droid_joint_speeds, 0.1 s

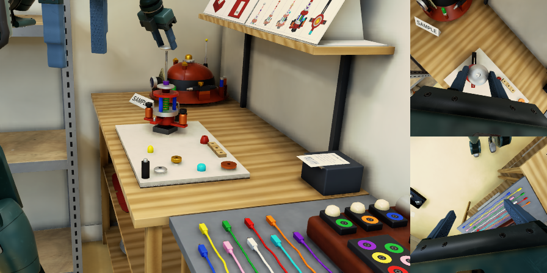R joints 116 46 -93 114 -67 97 -111, 381 -169 1176, 0 0 -100, 0 100 0, 110. L joints 49 122 -71 101 81 -50 -122, 249 713 1067, 22 45 -86, 90 -44 0, 45. Torso joints 468. Base. Camera 659 -739 1273, -18 93 -32, 98 20 4

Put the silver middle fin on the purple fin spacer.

[0.00, 0.00, 0.00, -0.01, 0.00, 0.00, 0.00, 0.00, -0.02, -0.05, -0.06, -0.01, -0.06, 0.07, 0.07, 0.67, 0.000, 0.000, 0.000, 0.00]
